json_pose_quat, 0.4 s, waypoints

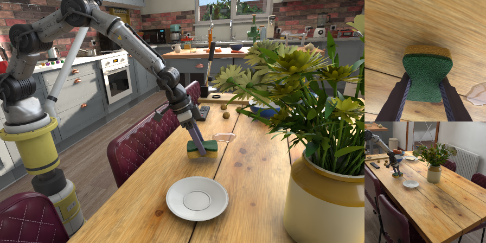R 606 100 43, 37 10 -93, -25 97 0, 44. Camera 758 -487 389, -32 87 -39, 95 32 -6
{"arm": {"position": [0.606, 0.100, 0.043], "rotation": [0.191, -0.122, 0.974, 0.025], "gripper": 0.044}}

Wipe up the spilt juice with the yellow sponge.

{"arm": {"position": [0.642, 0.164, 0.053], "rotation": [0.187, -0.115, 0.975, 0.022], "gripper": 0.042}}
